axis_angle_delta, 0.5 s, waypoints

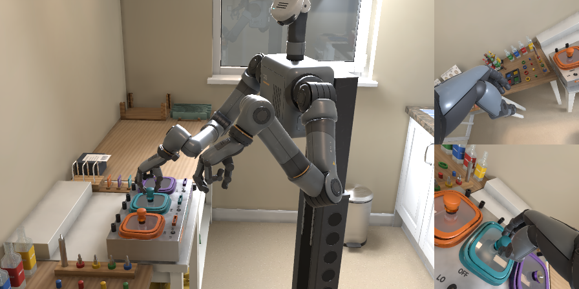R 571 -31 1012, 0 1 -100, 97 -23 -1, 24, tips 17 26 124, 25 67 125, 6 67 125, -13 41 60. L 455 436 1239, 0 -1 -100, -100 -1 0, 36, tips 17 -20 124, 26 -73 124, 6 -73 124, -13 -40 67. Base. Camera 733 1464 1767, -25 -90 -36, -96 26 1

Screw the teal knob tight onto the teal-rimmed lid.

right position: -0.1 0.1 0.1; rotation: -0.31 -0.21 -0.93 1.3; gripper: 3.0; thumb: 0.0 -0.3 0.0; index: 0.0 0.3 0.0; middle: 0.0 0.4 0.0; ring: 0.0 0.0 0.0
left position: 0.0 0.0 0.0; gripper: 3.7; thumb: 0.0 0.0 0.0; index: 0.0 0.0 0.0; middle: 0.0 -0.1 0.0; ring: 0.0 0.0 0.0
base: 0.0 0.0 0.0
